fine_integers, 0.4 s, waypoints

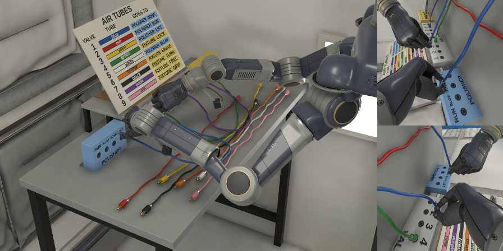R 672 113 102, 76 -8 -65, 10 100 0, 1, tips 17 35 124, 16 57 126, 7 45 63, -10 43 55, -22 42 50. L 672 279 100, 76 7 -65, -10 100 0, 1, tips 13 -36 124, 17 -59 126, 7 -45 62, -10 -43 56, -22 -42 51. Base. Camera -170 1330 933, 44 -74 -52, -87 -50 -1
67153,11260,10160,1081,22715,-557,121,1726,3484,12396,1588,5698,12561,684,4512,6286,-971,4347,5535,-2196,4208,5039,67201,27918,10015,-1134,22745,455,121,1298,-3568,12413,1651,-5864,12623,687,-4515,6234,-990,-4334,5576,-2185,-4196,5076,0,0,0

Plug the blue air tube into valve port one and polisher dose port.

68150,15140,6256,-73,22771,61,46,2148,6495,10982,2231,2763,11038,674,4483,6238,-985,4285,5548,-2153,4171,5103,68093,27803,6146,72,22769,-156,0,1798,-5068,11913,1851,-4264,12023,684,-4520,6231,-1002,-4360,5564,-2147,-4195,5073,12,2,2
